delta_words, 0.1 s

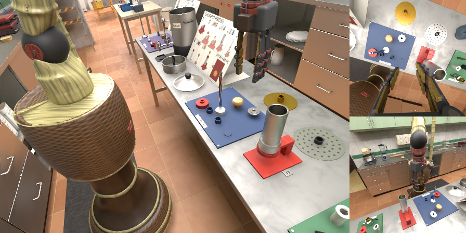R 176 311 535, 1 100 -1, 65 -1 -76, 52. Base. Camera 584, -9 65 76, 99 14 0

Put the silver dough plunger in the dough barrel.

R left 20 down 12 away 52 tipaway 1 ccw 10 B500500500
